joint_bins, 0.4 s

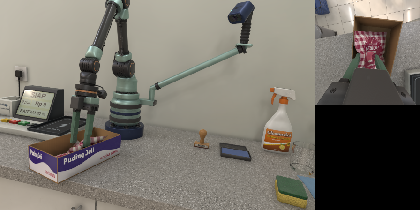R joints 2 10 137 22 13, 336 -10 75, 19 -1 -98, -25 -97 -4, 44. Camera 901 355 326, -96 -22 -19, -24 97 8

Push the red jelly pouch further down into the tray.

128 103 125 156 128 140
